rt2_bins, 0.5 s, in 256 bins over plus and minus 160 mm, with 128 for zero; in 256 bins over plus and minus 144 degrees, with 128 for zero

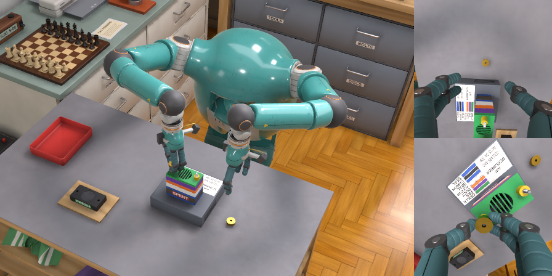R 546 -74 165, 0 0 -100, 70 71 0, 17, tips 0 -18 146, 12 17 146, -12 16 147. L 565 126 188, 1 1 -100, 99 -14 0, 71, tips 0 45 146, 12 -44 147, -12 -44 146. Base. Camera 1637 357 1366, -70 -21 -68, -32 95 3

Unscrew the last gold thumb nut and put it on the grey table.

0 128 129 128 128 128 181 251 128 128 128 128 128 128 128 128 128 128 128 128 128 128 128 110 128 128 128 128 128 128 128 128 128 128 128 128
